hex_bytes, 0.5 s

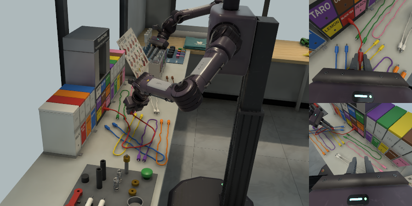R 6 595 1843, -49 74 -45, -67 0 74, 24. L -81 757 1455, -30 82 49, 85 0 52, 14. Base. Camera 1620, 2 44 90, 100 -5 0

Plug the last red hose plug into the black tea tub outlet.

8037FE801800800800C88546326604AAB7F742FFF6800800800
